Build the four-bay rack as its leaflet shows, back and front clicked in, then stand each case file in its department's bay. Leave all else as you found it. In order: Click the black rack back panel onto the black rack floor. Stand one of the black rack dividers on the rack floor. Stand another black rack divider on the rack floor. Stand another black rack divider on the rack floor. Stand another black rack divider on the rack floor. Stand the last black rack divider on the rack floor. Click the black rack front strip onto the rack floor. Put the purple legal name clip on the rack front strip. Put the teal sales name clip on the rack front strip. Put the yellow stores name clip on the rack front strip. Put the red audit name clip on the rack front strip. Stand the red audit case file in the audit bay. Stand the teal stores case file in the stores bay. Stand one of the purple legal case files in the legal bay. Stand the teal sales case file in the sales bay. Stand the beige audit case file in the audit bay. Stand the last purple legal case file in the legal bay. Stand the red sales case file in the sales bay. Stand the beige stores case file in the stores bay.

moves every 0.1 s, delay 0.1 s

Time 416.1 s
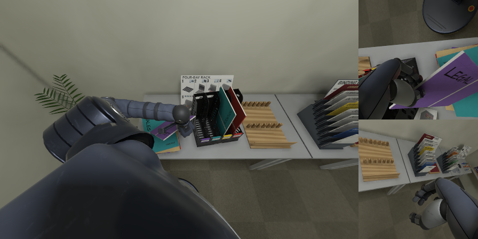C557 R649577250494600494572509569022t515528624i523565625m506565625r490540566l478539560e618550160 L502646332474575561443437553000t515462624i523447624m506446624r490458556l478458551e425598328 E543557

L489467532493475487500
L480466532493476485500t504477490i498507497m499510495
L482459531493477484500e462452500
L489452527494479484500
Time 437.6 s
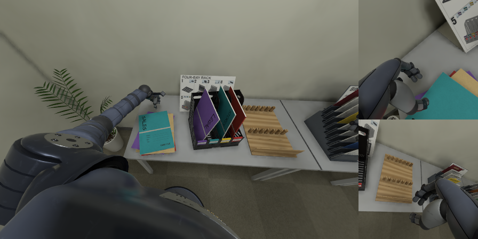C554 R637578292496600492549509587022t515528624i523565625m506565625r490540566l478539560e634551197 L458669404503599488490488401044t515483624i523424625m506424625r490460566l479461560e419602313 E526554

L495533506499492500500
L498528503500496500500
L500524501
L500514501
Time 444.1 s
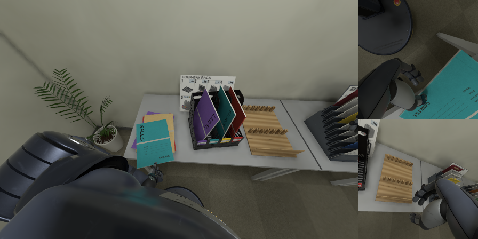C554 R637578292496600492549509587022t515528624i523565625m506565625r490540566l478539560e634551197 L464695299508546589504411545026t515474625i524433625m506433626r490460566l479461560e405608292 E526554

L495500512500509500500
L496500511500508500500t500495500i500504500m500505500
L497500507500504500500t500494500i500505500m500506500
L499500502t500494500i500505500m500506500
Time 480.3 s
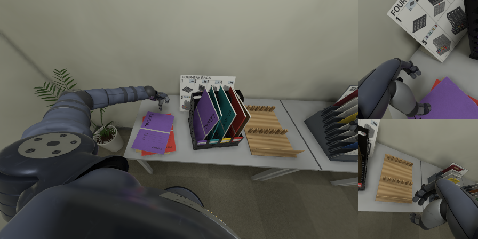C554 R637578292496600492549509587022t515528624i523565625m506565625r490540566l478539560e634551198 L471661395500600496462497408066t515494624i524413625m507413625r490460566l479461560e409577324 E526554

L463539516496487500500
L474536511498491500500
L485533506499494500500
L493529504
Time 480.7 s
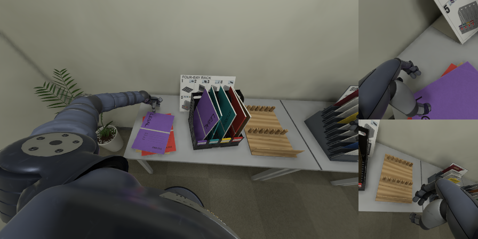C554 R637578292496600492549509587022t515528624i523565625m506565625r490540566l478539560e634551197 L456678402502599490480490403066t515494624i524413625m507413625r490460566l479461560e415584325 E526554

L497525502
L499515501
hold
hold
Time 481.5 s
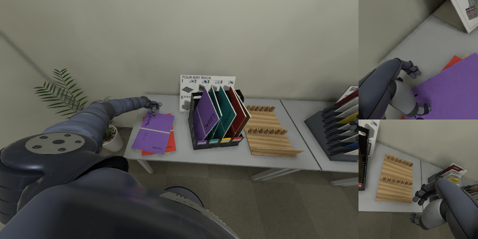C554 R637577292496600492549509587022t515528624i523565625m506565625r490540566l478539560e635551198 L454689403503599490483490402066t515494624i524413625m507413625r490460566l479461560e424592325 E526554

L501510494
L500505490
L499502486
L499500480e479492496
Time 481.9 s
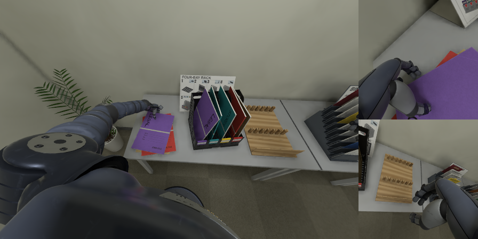C554 R637578292496600492549509587022t515528624i523565625m506565625r490540566l478539560e634551197 L454694400503599489483490402066t515494624i524413625m507413625r490460566l479461560e425594323 E526554

L499501472
L499501467m499501500
L499500465
L499500464
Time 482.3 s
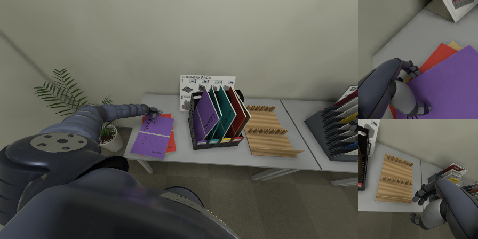C554 R637578292496600492549509587022t515528624i523565625m506565625r490540566l478539560e634551197 L454694390502599490483491402067t515494624i524412625m507411625r490460566l479461560e414591319 E526554

L500499466m500502500
L500493477
L500487487499501500500t500495500m500501500
L500483489499505502500t500487500m500499500
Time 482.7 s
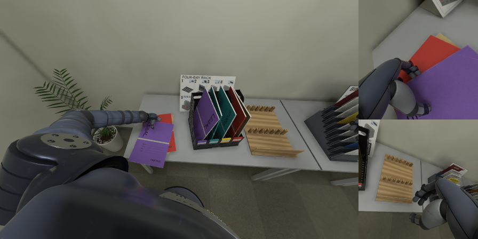C554 R637577292496600492549509587022t515528624i523565625m506565625r490540566l478539560e634551198 L453692376502599490483491402067t515494624i524412625m506412625r490460566l479461560e405590313 E526554

L500483486499510505500
L500488478499517509500t500489500
L500494470499522512500t500490500
L499497465499524513500t500501500i500502500m500502500
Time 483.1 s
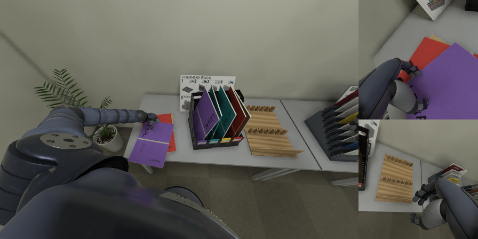C554 R637578292496600492549509587022t515528624i523565625m506565625r490540566l478539560e634551198 L453686369493599490469488406055t515482624i524413625m506411625r490460566l479461560e399584312 E526554

L499498463499525514500t500494499i500507500m500507500r500500498l500500499
L500498462499526514500t500498500i500507500m500507500r501500500l500501500e495491500
L499498462499526514500t500498500i500512500m500512500r500500501e496491501
L499498463499525514500t500499501i500512500m500512500r500500501l500500501
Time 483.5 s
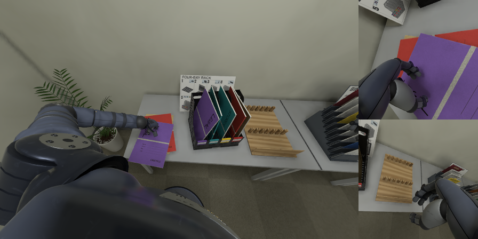C554 R637578292496600492549509587022t515528624i523565625m506565625r490540566l478539560e634551198 L452685354469595496440478423044t515476624i524418625m506416625r490460565l479461559e396580312 E526554

L499499462499525514500t500498500i500512500m500512500
L499498462499526513500i500505500m500505500
L498498462499526514500i500504500m500505500
L498499462499525514500t500492498i500504499m500504499r500500499l501500499
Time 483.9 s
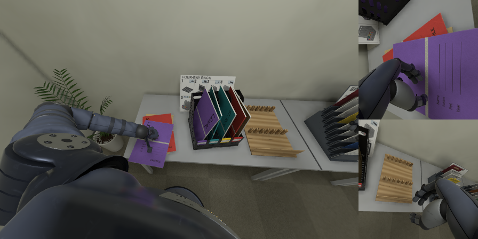C554 R637578292496600492549509587022t515528624i523565625m506565625r490540566l478539560e634551198 L450683338452587512421462451029t515475624i524431626m506429625r490460566l478461560e395579311 E526554

L498499461499525514500t500499500i500502500m500503500r500500499l501500500
L498498461499525514500t500494499i500504499m500503499l500500499
L497498461499525514500t500504501i500499500m501500500r500500501l500500501
L497499462499525514500i500499500l500500501e508510502
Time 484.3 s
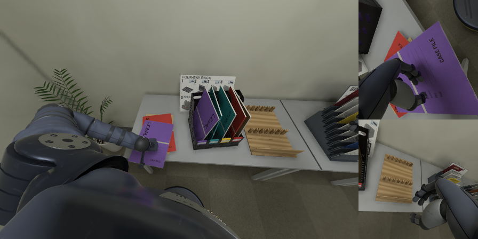C554 R637578292496600492549509587022t515528624i523565625m506565625r490540566l478539560e634551198 L449682321442575532418445483022t515471624i524434625m506433625r490460565l479461559e395581311 E526554

L497499462499525514500m500499501l501500500
L497498462499525514500
L496499461499525514500
L496501465499524513500
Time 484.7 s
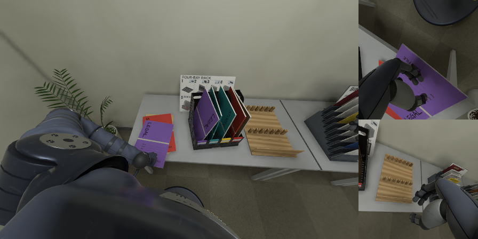C554 R637578292496600492549509587022t515528624i523565625m506565625r490540566l478539560e634551198 L447681306444563554432428514026t515474624i524433625m506432626r490460566l479461560e399587310 E526554

L496503471499522512500
L496508480500519511500
L496512489500515509500
L497516495499513507500e513511502
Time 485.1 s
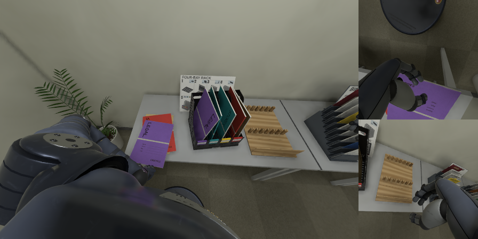C554 R637578292496600492549509587022t515528624i523565625m506565625r490540566l478539560e634551198 L446682294455554571454418534026t515474624i524433625m506433626r490460566l479461560e404595309 E526554

L497520499499513507500
L497522502500513507500
L496522502499513507500
L497520501499512507500
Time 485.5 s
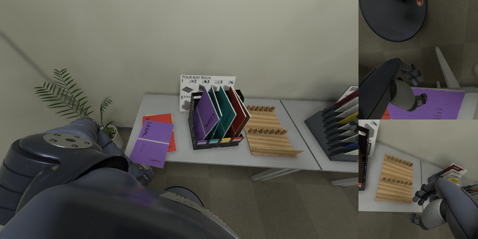C554 R637578292496600492549509587022t515528624i523565625m506565625r490540566l478539560e634551197 L445690293464550579471414542026t515474624i524433625m506433626r490460566l479461560e410600309 E526554

L498517501499510505500
L498510501500506503500
hold
hold
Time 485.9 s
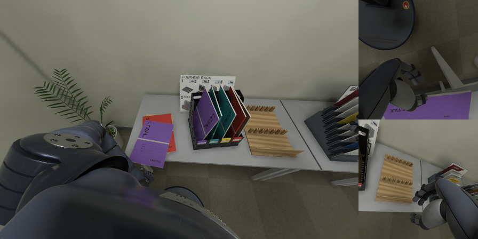C554 R637578292496600492549509587022t515528624i523565625m506565625r490540566l478539560e634551198 L444697294472548584485412545026t515474624i524433625m506433626r490460566l479461560e413603309 E526554

hold
L501501507
L503501514499499500500
L503500517
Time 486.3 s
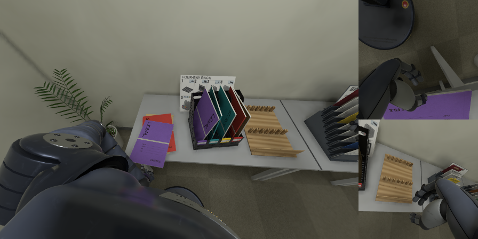C554 R637578292496600492549509587022t515528624i523565625m506565625r490540566l478539560e634551198 L444698296472548583485412545026t515474624i524433625m506433626r490460566l479461560e414603309 E526554

L503500518
L503501516
L503500515500499499500t500495500i500503500m500505499
L501500509i500504500m500506499
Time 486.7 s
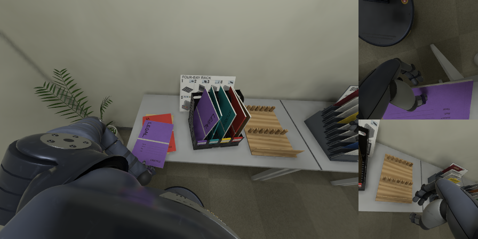C554 R637578292496600492549509587022t515528624i523565625m506565625r490540566l478539560e634551198 L446698303472548583485412546026t515474624i524433625m506433626r490460566l479461560e413600311 E526554

L500500503t500495500i500504500m500506500
Lt500496500i500504500m500504500
Lt500496500i500504500m500504500
Lt500496500i500504500m500505500
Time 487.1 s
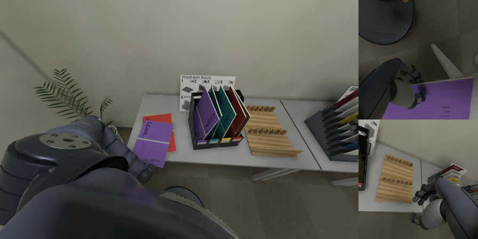C554 R637578292496600492549509587022t515528624i523565625m506565625r490540566l478539560e634551198 L446698305471549583484413546014t515468624i524438625m506439625r490460566l479461560e413599312 E526554

Lt500496500i500504500m500505500
Lt499500500i500504500m500505500
Li500505500m500505500
Lt500501500i500505500m500501500
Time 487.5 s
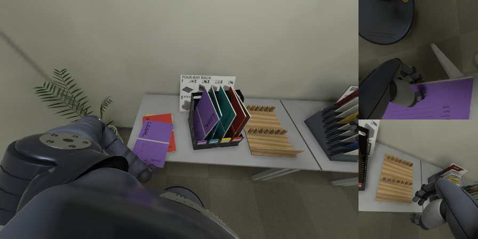C554 R637578292496600492549509587022t515528624i523565625m506565625r490540566l478539560e634551198 L446698305471549583484413546007t515466625i524443625m506444626r490460566l479461560e413599312 E526554

Li500505500
Lt500497500i500501500m500502499
Lt501488496i499504498m500507497r500500498l500500499
Lt502479492i498509496m499511495r500500497l500500497
Lt503474489i497512494m499513493
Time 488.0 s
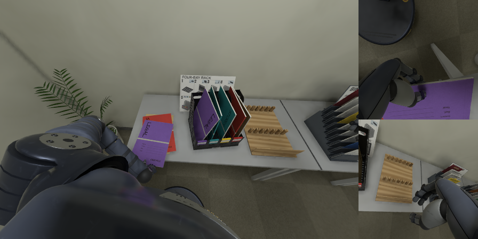C554 R637578292496600492549509587022t515528624i523565625m506565625r490540566l478539560e634551198 L446698305471549583484413546005t515466625i524445626m506446626r490460566l479461559e413599312 E526554

Lr500500497
Li497512495m499513493r500500497l501500497
hold
Lr500500497
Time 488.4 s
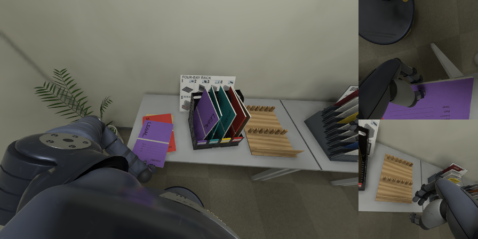C554 R637578292496600492549509587022t515528624i523565625m506565625r490540566l478539560e634551198 L446698305471548583484412546002t515463624i524446625m508446625r490460562l479461556e413599312 E526554

Lm497513493r500500497l500500498
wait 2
Lr500499498l500499498
Lt501488496i498506498m497507497r500500499l500500499
Lt499500500i499500500m499500500r500500501l500500501
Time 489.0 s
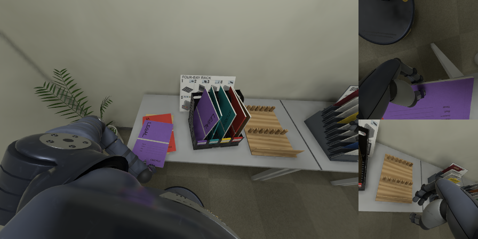C554 R637578292496600492549509587022t515528624i523565625m506565625r490540566l478539560e634551198 L446698305471548583484412545002t516463624i524446625m509447625r490460559l479461553e413599312 E526554

Lt500502500i500499500m500499500
Lt500503500i500497500m501497500r500500501
Lt500503499i501497499m501497499
Lt500507500i500491500m501489499r500500502l500500501
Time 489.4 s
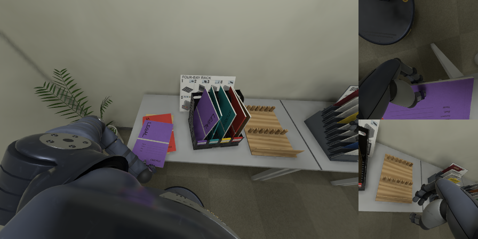C554 R637578292496600492549509587022t515528624i523565625m506565625r490540566l478539560e634551198 L446698305471548583484413546007t516466624i524444625m509445626r491460559l479461554e413599312 E526554

Lt500509500i500489500m499488499r500500503l500500502
Lt500505500m498491500r500500504
Lt500502500r499499503l500500502
Lr499499503l500500502
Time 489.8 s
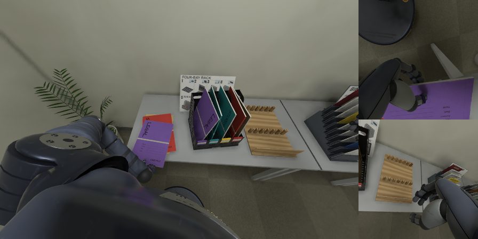C554 R637578292496600492549509587022t515528624i523565625m506565625r490540566l478539560e634551198 L446698305471549583484413546025t515474624i524434625m508433625r491460562l479461555e413599312 E526554

Lm499500500r500500502
Lr500500502l500500502
hold
Ll500500502
L499500496l501500501
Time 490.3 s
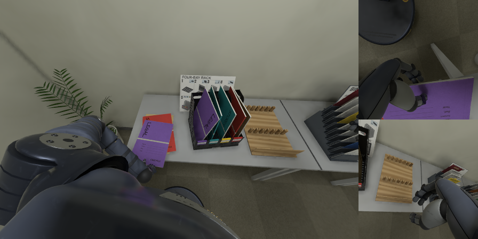C554 R637578292496600492549509587022t515528624i523565625m506565625r490540566l478539560e634551198 L446698305471549583484413546026t516474624i524433625m507432625r490460566l478461558e413599312 E526554

L498500490l501500501e503503499
L498500486
L498499485
L497500484500501501500
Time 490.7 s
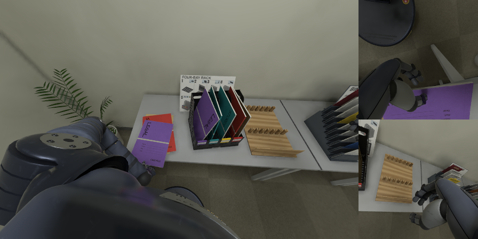C554 R637578292496600492549509587022t515528624i523565625m506565625r490540566l478539560e634551198 L445698300471548583484413546026t516474624i524432625m507432625r490460566l479461559e414600312 E526554

L497500485
L497500489
hold
L500500499
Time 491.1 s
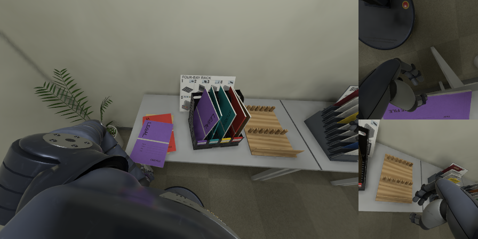C554 R637578292496600492549509587022t515528624i523565625m506565625r490540566l478539560e634551198 L444698295472548583485412546026t516474624i524432625m507432625r490460566l479461559e414603309 E526554

hold
hold
hold
L500488500
L500475500
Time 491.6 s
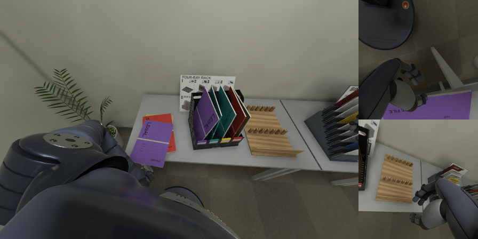C554 R637578292496600492549509587022t515528624i523565625m506565625r490540566l478539560e634551198 L444697295472548583485412546026t516474624i524432625m507432625r490460566l479461559e414603309 E526554

L500470502500499500500
L500469505500497500500
L500468515501491500500
L500467526501484500500e490477512
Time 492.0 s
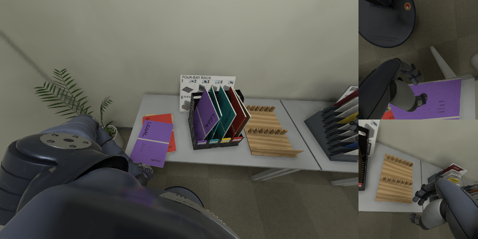C554 R637578292496600492549509587022t515528624i523565625m506565625r490540566l478539560e634551198 L444684296469549582483413546026t516474624i524432625m507433625r490460566l479461559e409597311 E526554

L500464536500477500500
L500460543500473501500
L500460545500472500500
L500463544500472499500
